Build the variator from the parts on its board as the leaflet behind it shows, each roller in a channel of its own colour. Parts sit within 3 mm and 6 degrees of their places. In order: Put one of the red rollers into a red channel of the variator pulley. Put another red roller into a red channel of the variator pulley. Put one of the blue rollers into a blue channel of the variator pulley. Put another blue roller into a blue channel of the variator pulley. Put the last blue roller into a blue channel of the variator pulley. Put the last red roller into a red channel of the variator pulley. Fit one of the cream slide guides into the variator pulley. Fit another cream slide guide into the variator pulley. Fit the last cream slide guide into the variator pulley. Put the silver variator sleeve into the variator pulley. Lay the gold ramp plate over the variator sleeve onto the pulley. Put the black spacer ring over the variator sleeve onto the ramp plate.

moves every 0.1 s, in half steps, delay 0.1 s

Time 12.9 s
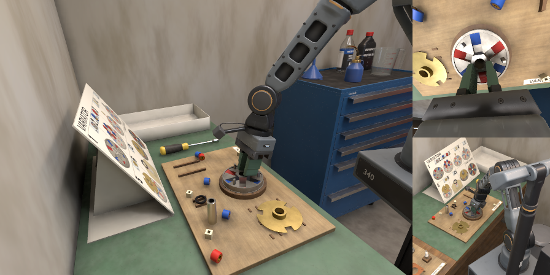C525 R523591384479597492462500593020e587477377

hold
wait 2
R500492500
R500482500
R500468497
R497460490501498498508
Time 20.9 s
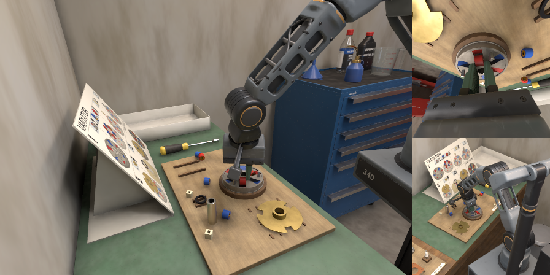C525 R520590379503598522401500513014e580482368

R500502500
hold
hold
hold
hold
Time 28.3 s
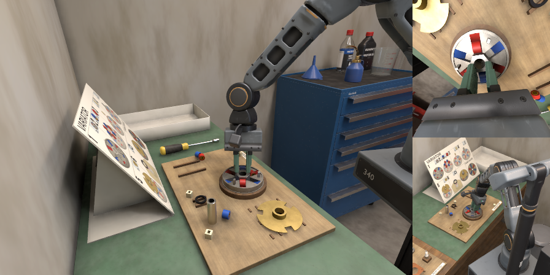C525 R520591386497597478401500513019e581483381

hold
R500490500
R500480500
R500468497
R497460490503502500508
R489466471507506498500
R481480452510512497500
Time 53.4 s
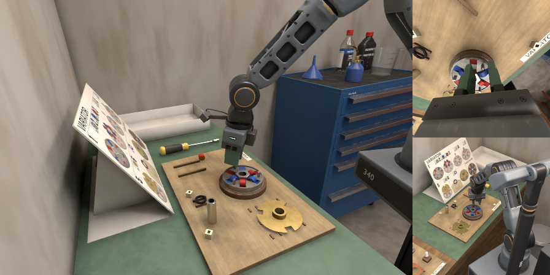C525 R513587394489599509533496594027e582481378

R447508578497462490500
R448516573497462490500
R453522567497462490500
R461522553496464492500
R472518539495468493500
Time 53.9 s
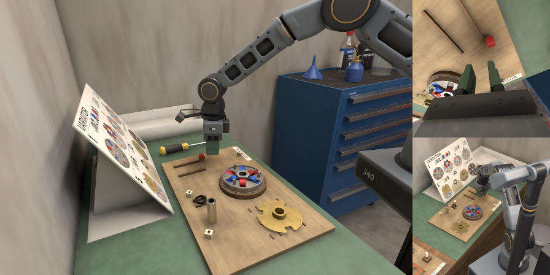C525 R500590413497600503499497600027e571496389

R486512522498478496500
R494506508
R499502502500496500500
R500500500
hold
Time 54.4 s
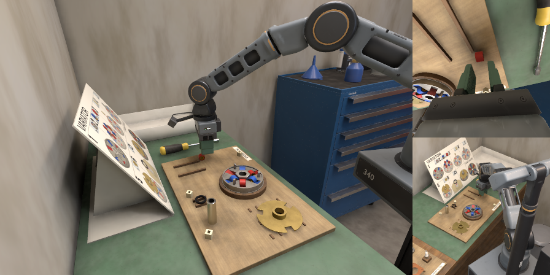C525 R496593419500600500482500598027e567504392

hold
hold
R500502500
R500506500
R500512500
R499516502
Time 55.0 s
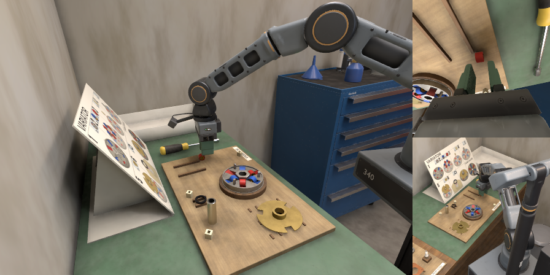C525 R496593419500600500482500598027e567504392

R499514502
R500508500
hold
hold
R500500500500500500484
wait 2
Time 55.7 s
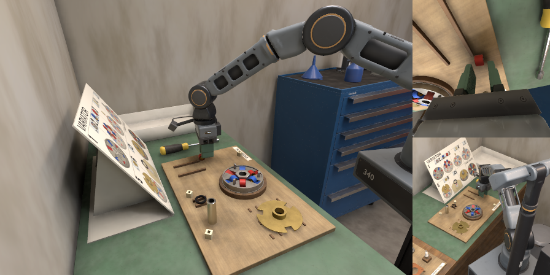C525 R496596419500600500482500598027e566506393

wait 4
R500500500500500500496
hold
hold
R500492500
R500482500
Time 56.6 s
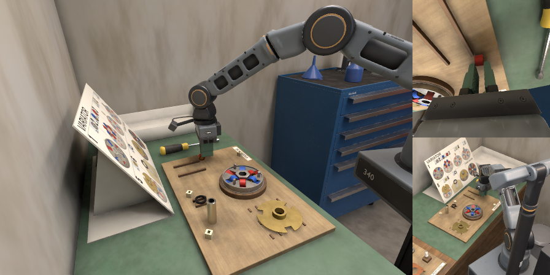C525 R496596419500600500482500598014e566506393

R504464495498506499500
R509450489498514496500
R516448477497524495500
R524456463496532492500
R532472449495536491500
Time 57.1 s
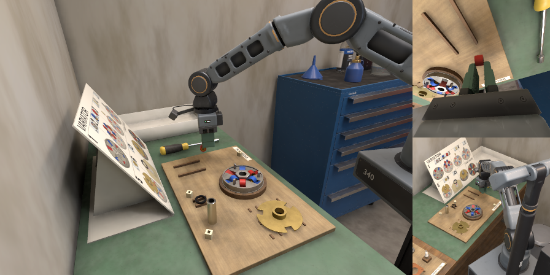C525 R498585416502600498495502600014e569500391

R537488443495536491500
R539498437497536490500
R541500435497536490500
R541500435496536489500
R541498438496536489500
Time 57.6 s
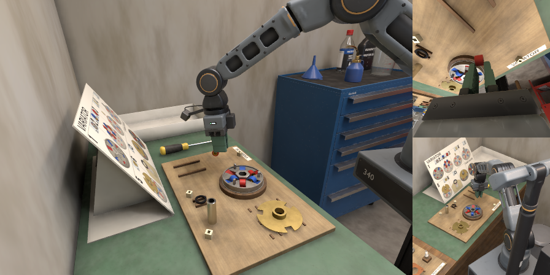C525 R508583400509599493528504596014e574491384

R537498440499534489500
R535500446499534489500
R528502458499532489500
R519502472499530489500
R510508485501520493500
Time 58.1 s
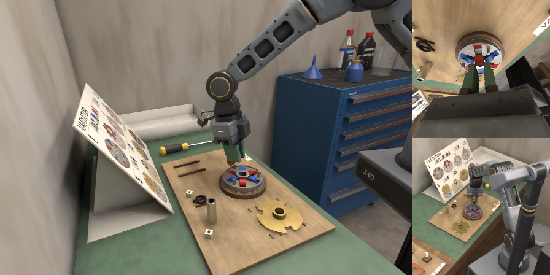C525 R517583386516598487556501583014e578485379

R503516492500508497500
R501514498
R500508500
hold
hold
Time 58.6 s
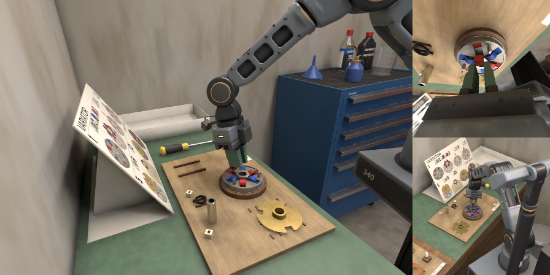C525 R518585384518597486562500579014e577486379

hold
R500500500
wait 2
R500504500
R500510500
R500520500
R500526500
R500524500
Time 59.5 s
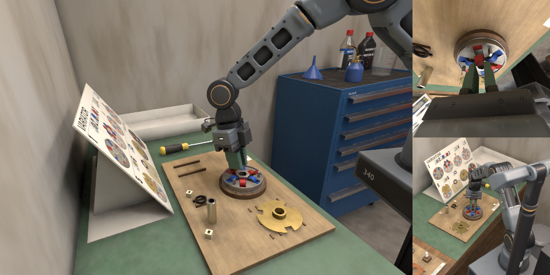C525 R518588384518597486561500579014e575488379

R499514502500500500510
R500506500500500500505
hold
hold
hold
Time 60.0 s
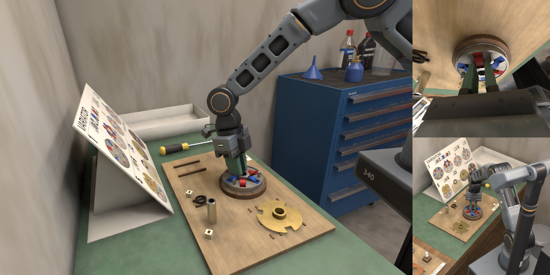C525 R518591384518597486561500579020e574489379

hold
hold
hold
hold
R500492500
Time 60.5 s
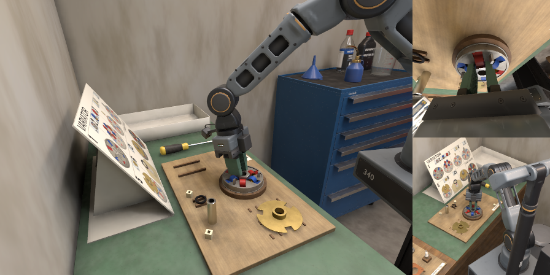C525 R518591384518597486561500579019e574489379

R500484500
R500480500
R496480499
R485486496500496503500
R473494489502492504500
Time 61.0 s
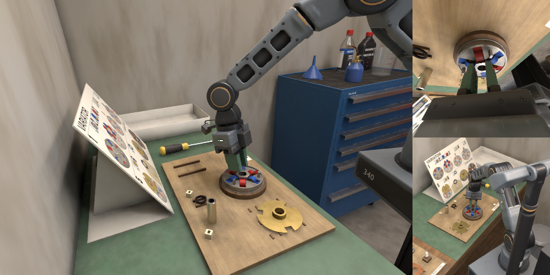C525 R517587384518597486561500579019e576487379

R454500481504486508500
R436500475506482512500
R421502468508478516500
R410506465509476517500
R413514468509476515500
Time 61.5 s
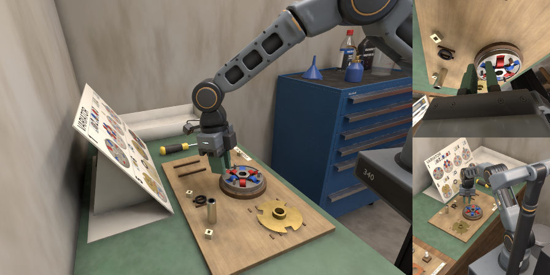C525 R504587379511599492550502587019e571492375

R422522470507480513500
R440524476506484512500
R458522485504488508500
R478514493503494505500
R490508497
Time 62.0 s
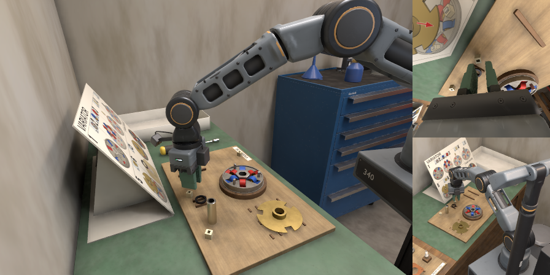C525 R486592372501600499535500594019e562505370

hold
hold
hold
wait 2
R493504502
R489508504
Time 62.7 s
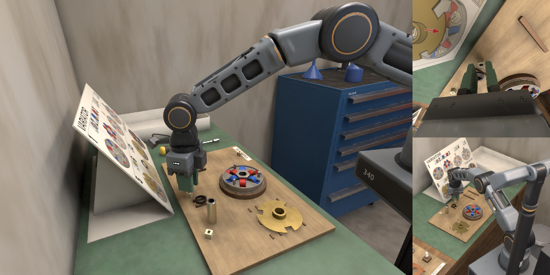C525 R485593372500600500534500594019e562506370

R488516506
R492522504500498500500
R494520501
R498514499
R500504500
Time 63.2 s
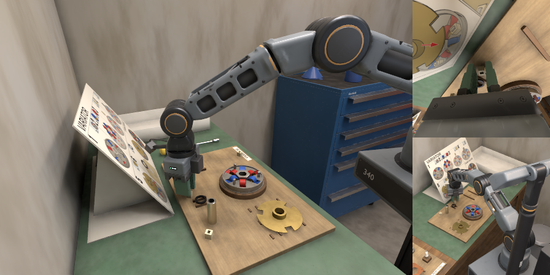C525 R482597373500600500533500594019e560511370

hold
hold
R500500500500500500491
hold
hold
hold
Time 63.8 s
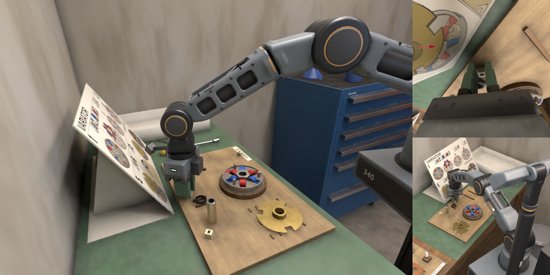C525 R482597373500600500533500594013e560511370

R500500500500500500497
hold
R500500500500500500497
R500500500500500500497
R500500500500500500497
R500498500500500500497
R500490500
R502478501
R506460505500492500500
R515448510500482500500
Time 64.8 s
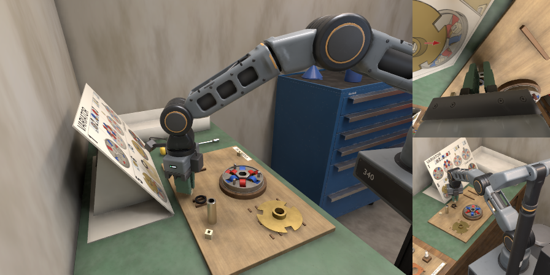C525 R482594373500600500533500595013e560510370

R534448519500472500500
R549456528500464500500
R563474536500462500500
R572490544500462497500
R578500546500460497500
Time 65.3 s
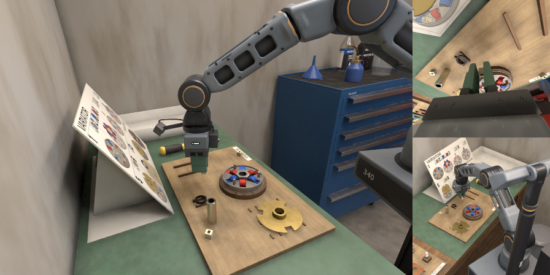C525 R494584380499600500504500600013e568495373

R577504545500460500500
R569506539500460500500
R555506533501462498500
R537506524501468498500
R523504513500476500500
